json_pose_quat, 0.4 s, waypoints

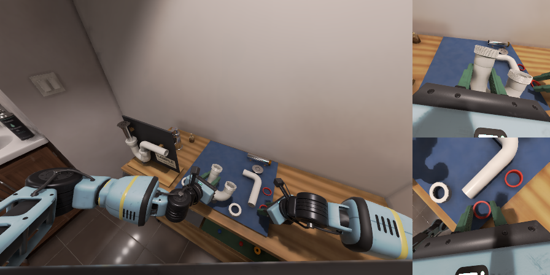R 349 -243 870, 40 23 -89, 48 -88 -1, 39. L 447 -37 949, 73 -57 -39, -63 -78 -4, 35. Base. Camera 106 -1 1447, 77 -1 -64, -1 -100 0
{"right": {"position": [0.349, -0.243, 0.870], "rotation": [0.064, -0.942, -0.239, -0.226], "gripper": 0.039}, "left": {"position": [0.447, -0.037, 0.949], "rotation": [0.168, 0.781, -0.287, 0.528], "gripper": 0.035}, "base": [0.000, 0.000, 0.000]}

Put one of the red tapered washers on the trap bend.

{"right": {"position": [0.381, -0.167, 0.986], "rotation": [0.256, -0.929, -0.240, -0.119], "gripper": 0.034}, "left": {"position": [0.447, -0.036, 0.950], "gripper": 0.025}}
